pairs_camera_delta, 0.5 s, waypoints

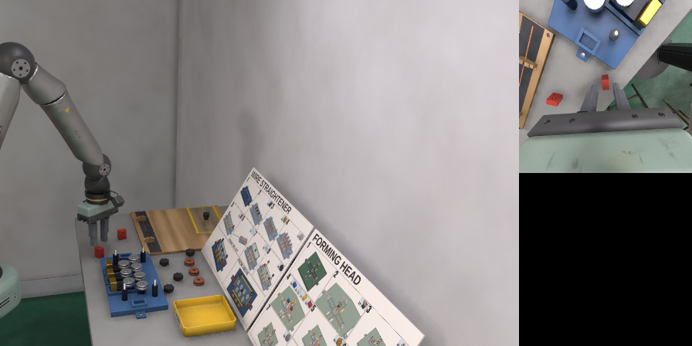R -460 191 1635, -7 94 33, -52 25 -82, 28. Base. Camera 807, 7 -94 -33

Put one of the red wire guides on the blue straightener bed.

position x=-2 y=+29 z=+10 rotation rx=+0.0 ry=-0.5 rz=-0.1 | base forward=+0 left=+0 turn_left=+0.0
